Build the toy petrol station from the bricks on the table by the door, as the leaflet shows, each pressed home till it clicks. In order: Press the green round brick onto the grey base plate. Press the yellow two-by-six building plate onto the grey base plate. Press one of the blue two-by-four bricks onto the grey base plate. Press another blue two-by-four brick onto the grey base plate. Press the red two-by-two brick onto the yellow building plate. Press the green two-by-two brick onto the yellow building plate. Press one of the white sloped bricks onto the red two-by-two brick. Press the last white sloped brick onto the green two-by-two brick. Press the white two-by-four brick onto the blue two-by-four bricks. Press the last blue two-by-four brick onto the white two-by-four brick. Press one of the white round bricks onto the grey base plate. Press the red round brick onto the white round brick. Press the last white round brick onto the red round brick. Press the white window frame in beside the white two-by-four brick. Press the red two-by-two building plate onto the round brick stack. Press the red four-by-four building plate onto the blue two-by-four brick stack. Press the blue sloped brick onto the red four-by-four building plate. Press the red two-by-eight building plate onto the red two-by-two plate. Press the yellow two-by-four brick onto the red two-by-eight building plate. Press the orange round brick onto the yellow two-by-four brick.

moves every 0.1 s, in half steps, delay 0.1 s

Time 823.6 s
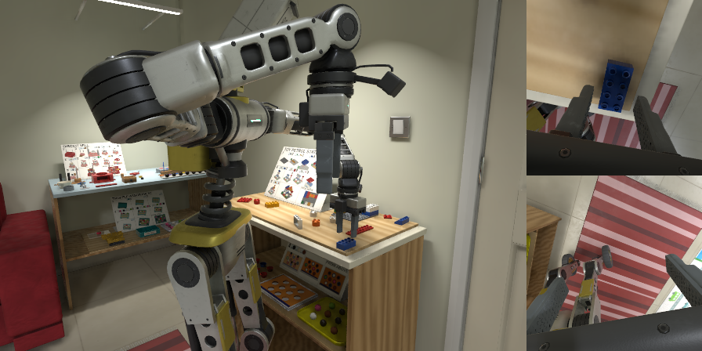C512 R529531368500600500470500404110e466500341 L569602496500600500562500422047e561516561

L500504500
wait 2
L500510502
L500520502
L500528500
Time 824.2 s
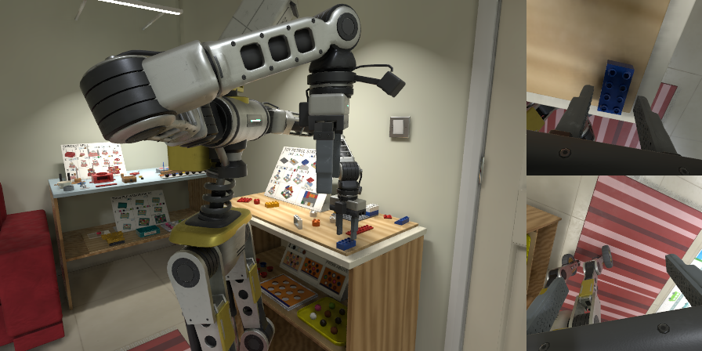C512 R529531368500600500470500404110e466500341 L569605496500600500562500422047e561517560

L502532500
L500526500
L500514500500500500460
L500504500500500500460
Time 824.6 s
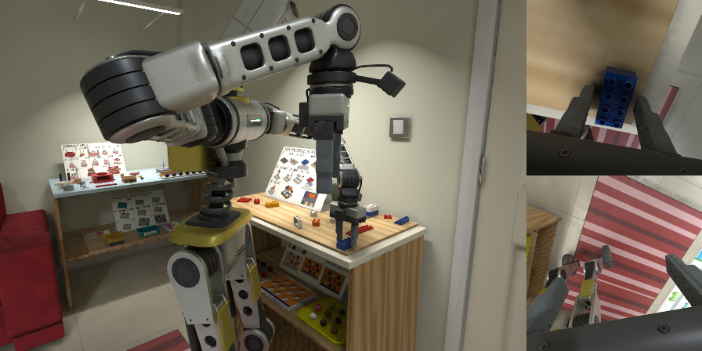C512 R529531368500600500470500404110e466500341 L569610496500600500562500422047e562520558

L500502500500500500466
hold
L500496500
L500478502
L505458509
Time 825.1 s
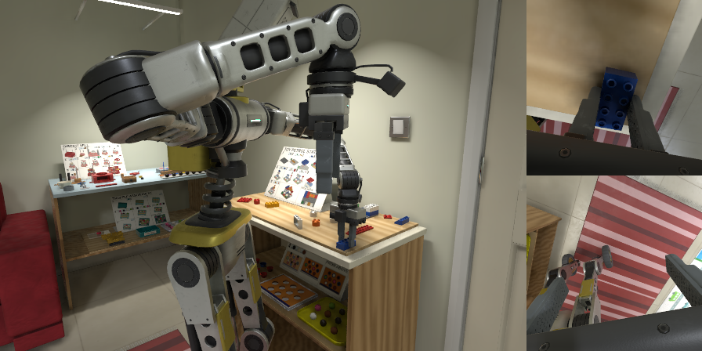C512 R529531368500600500470500404110e466500341 L569610496500600500562500422031e562519559

L518440530e484460534
L531432555
L544440579
L554456596500502502500
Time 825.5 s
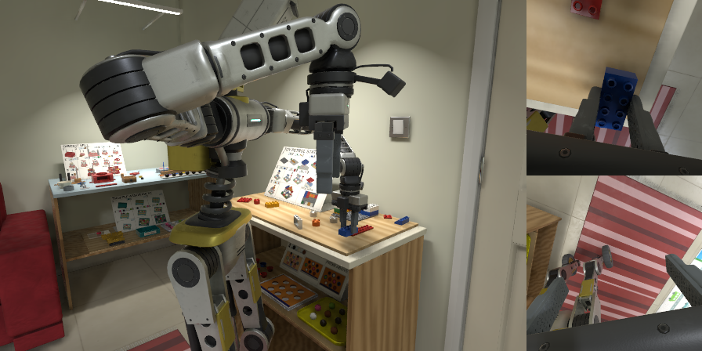C512 R529531368500600500470500404110e466500341 L574597504500600499562499422031e555511570

L561468605
L561478609502502500500
L561484609
L561488609
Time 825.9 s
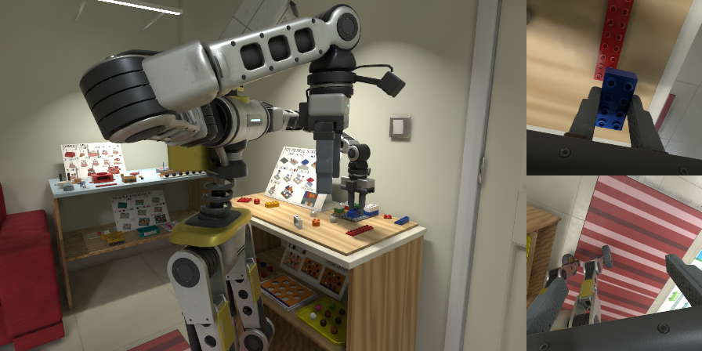C512 R529531368500600500470500404110e466500341 L587591527500600500561500421031e544509580

L561492609500502500500
L559494610
L559498610e498496502
L561500609e509494495
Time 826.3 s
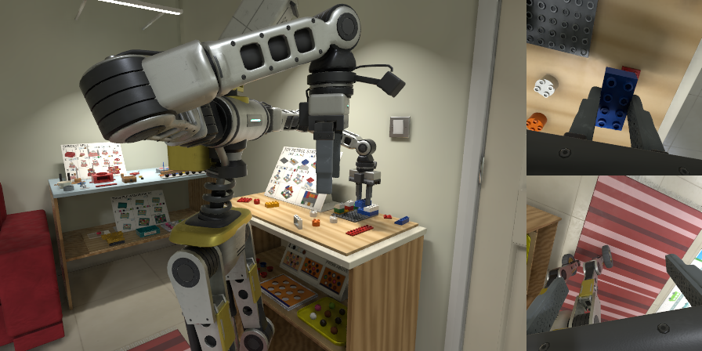C512 R529531368500600500470500404110e466500341 L600589550499600499561500421031e541509583

L563504609502502498500
L561510605
L548524583502502500500
L533536556
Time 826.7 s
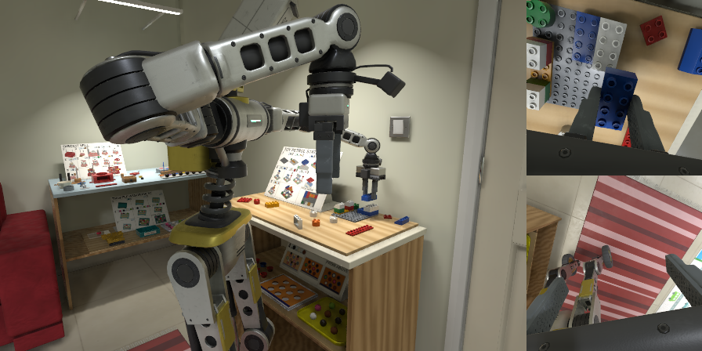C512 R529531368500600500470500404110e466500341 L613591573500600500560500420031e547511578

L517534526
L505524507
L500512500
hold
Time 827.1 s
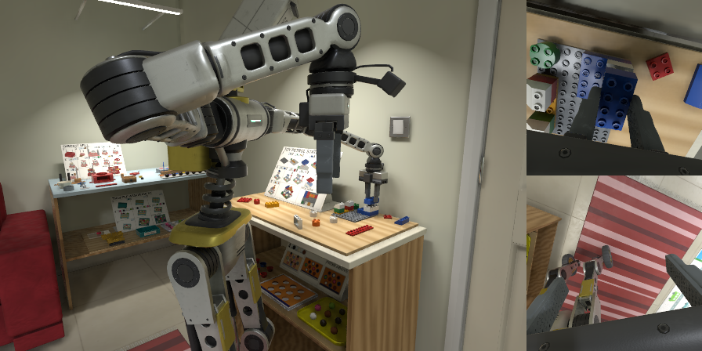C512 R529531368500600500470500404110e466500341 L616597578500600500560501420031e550514575

L500502500
hold
hold
L500506498
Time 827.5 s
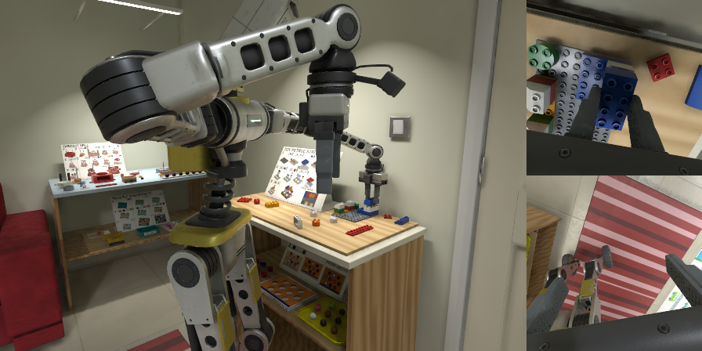C512 R529531368500600500470500404110e466500341 L616597578500600500560500420031e550514575

L500510498
L500510500
L498506504
L498510502
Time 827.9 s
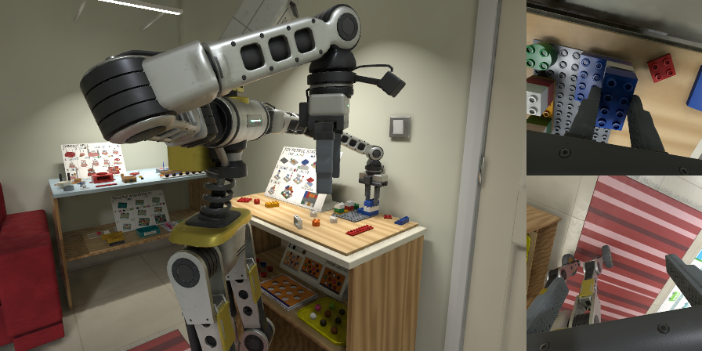C512 R529531368500600500470500404110e466500341 L616599578500600500560500420031e550514575

L500518502
L500524502
L500528502
L500530502
